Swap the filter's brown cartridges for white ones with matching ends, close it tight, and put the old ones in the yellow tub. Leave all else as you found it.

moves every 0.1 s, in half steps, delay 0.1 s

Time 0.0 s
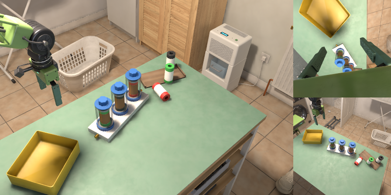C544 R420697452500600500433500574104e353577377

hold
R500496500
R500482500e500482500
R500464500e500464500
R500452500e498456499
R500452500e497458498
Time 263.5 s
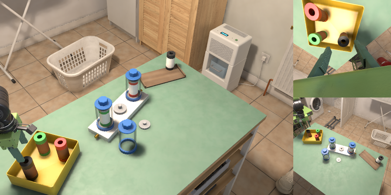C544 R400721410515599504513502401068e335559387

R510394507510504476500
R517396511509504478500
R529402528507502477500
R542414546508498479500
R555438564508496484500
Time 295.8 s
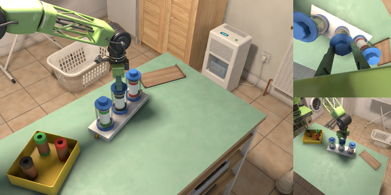C544 R478723494500600500473500596048e390610438

R500498500500422500500
R502500501500422500500
R500502500500420500500
R498500499500420500500
R500498500500420500500
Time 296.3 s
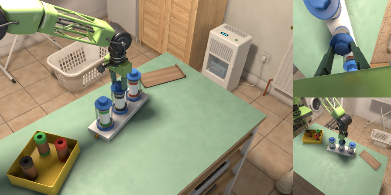C544 R478723494500600500414500550048e390610438

R502500501500420500500
R500500500498420499500
R500500500498420499500
R500500500500420500500
R501500498500422500500
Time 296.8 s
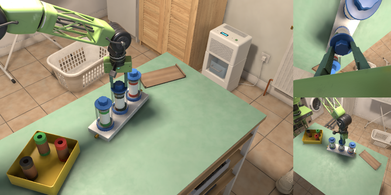C544 R478723494501600500403500476048e390610438

R500500500500426500500
R499500502500454500500
R500500500
hold
R500500500500500500482
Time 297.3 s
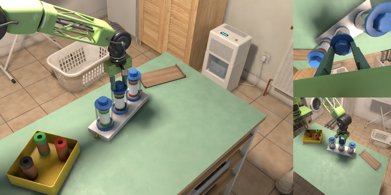C544 R478723494501600500422500437048e390610438

hold
R500500500
hold
hold
hold
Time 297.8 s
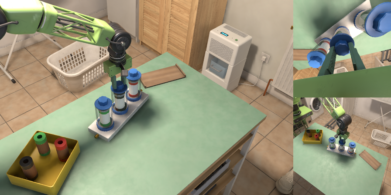C544 R478723494500600500422500437036e390610438

hold
R502498501500500500490
hold
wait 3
R500498500500534500500
R500498500500570500500
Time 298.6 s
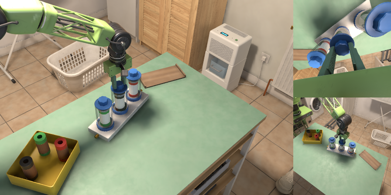C544 R478723494500600500420500440036e390610438

R500498500500580500500
R500498500500580500500
R500498500500580500500
R500498500500580500500
R500498500500578500500
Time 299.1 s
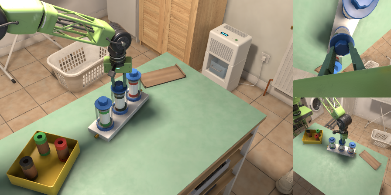C544 R478723494500600499401500512036e390610439

R500498500500578500500
R500498500501580498500
R500498500501580498500
R500498500500580500500
R500498500500580500500
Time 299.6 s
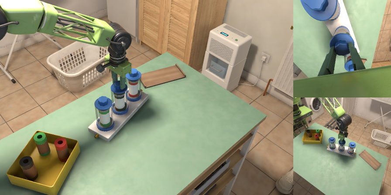C544 R478723494500600500437501578036e391610439

R500498500500580500500
R500498500500580500500
R500498500501580498500
R499498502501580498500
R499498502501580498500
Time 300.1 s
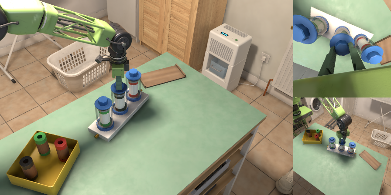C544 R478723494500600499509501600036e391610439

R499498502501578498500
R499498502501578498500
R499498502501580498500
R499498502501580498500
R499498502501580498500
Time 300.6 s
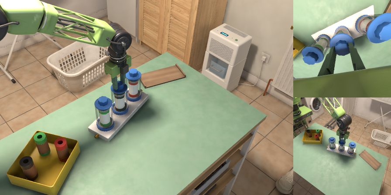C544 R478723494500600499576501565036e391610439

R499498502501580498500
R501498503501580498500
R501498503501580498500
R501498503501580498500
R501498503501580498500
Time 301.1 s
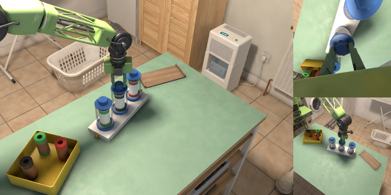C544 R478724494499600499600501493036e391610439

R501498503501580498500
R501498503499578497500
R501498503499574497512
R501498503499546497500
hold
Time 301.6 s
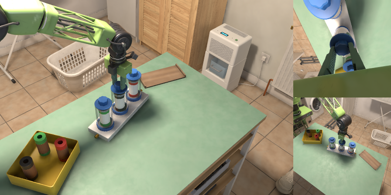C544 R478723494500600500571500430042e391610439

hold
R501502498500494500500
R500500500500466500500
R500500500500436500500
R500500500500422500500
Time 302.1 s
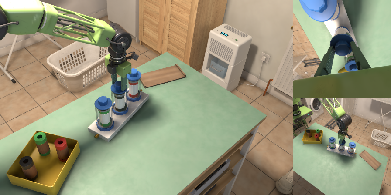C544 R478723494500600499581500442048e391610439

R500500500500420500500
R500500500500420500500
R500500500500420500500
R500500500500420500500
R500500500500420500500
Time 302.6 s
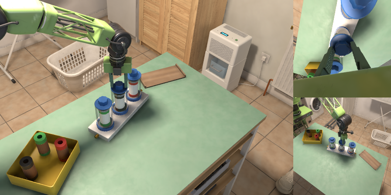C544 R478723494500600500597500522048e390610439

R500500500500422500500
R500500500500422500500
R500500500500420500500
R500500500500420500500
R500500500499420502500
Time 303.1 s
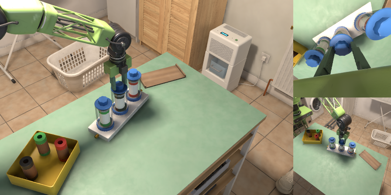C544 R478723494501600500555500584048e390610438

R500500500497420501500
R500500500500420500500
R500500500500420500500
R501500498500422500500
R500502500500422500500
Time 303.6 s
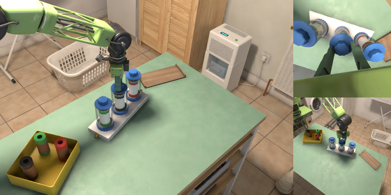C544 R478723494500600500488500599048e391610439

R500500500500420500500
R500498500500420500500
R500500500500420500500
R500500500500420500500
R500500500500420500500
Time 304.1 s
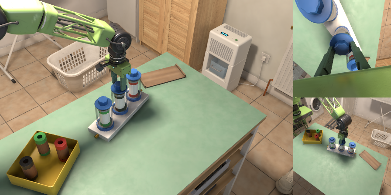C544 R478723494500600500422500563048e390610438

R500500500498420499500
R500500500498420499500
R500500500500422500500
R500500500500422500500
R500500500500420500500
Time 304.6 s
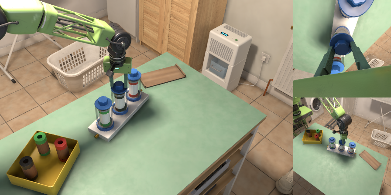C544 R478723494501600500400501492048e390610438

R500500500499420502500
R500500500499426502500
R500500500500454500500
hold
hold
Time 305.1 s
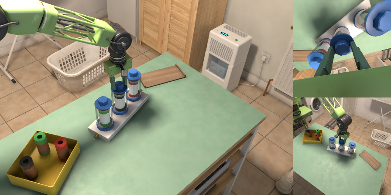C544 R478723494500600500422500437048e391610438

R500500500500500500482
hold
hold
hold
hold
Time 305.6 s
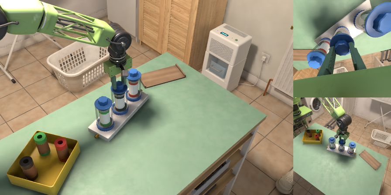C544 R478723494500600500422500437038e391610438

hold
R500500500500536500490
R500500500500570500500
R500500500500578500500
R500500500500578500500
